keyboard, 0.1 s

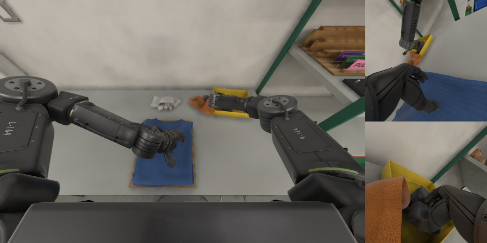R 276 586 548, 24 95 19, 75 -31 59, 45, tips 13 10 105, 17 68 105, 3 68 105, -10 68 102, -24 70 92. L -23 479 213, 0 100 0, -64 0 -77, 55, tips 13 -6 105, 18 -73 106, 3 -73 105, -11 -74 102, -23 -75 92. Base. Head 0 54. Camera 772, 0 82 58, 100 0 0

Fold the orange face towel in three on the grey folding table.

R> a2 r5 s2
